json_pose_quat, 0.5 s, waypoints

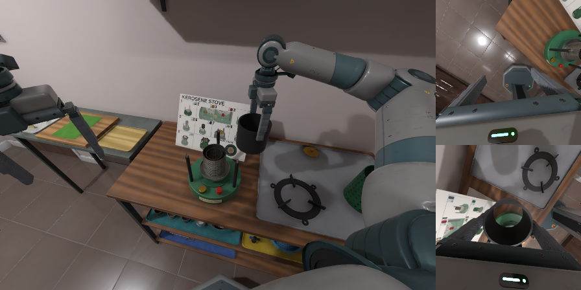R 543 -356 302, 0 0 -100, -95 32 0, 125. L 483 205 396, 0 0 -100, 20 -98 0, 128. Base. Camera 132 -32 687, 66 -27 -70, -37 -93 0
{"right": {"position": [0.543, -0.356, 0.302], "rotation": [0.000, 0.582, -0.813, -0.002], "gripper": 0.125}, "left": {"position": [0.483, 0.205, 0.396], "rotation": [0.001, 0.995, 0.098, -0.002], "gripper": 0.128}, "base": [0.000, 0.000, 0.000]}

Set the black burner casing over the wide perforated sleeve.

{"right": {"position": [0.555, -0.204, 0.341], "rotation": [0.000, 0.583, -0.812, -0.003], "gripper": 0.115}, "left": {"position": [0.483, 0.206, 0.396], "rotation": [0.002, 0.995, 0.098, -0.001]}, "base": [0.000, 0.000, 0.001]}
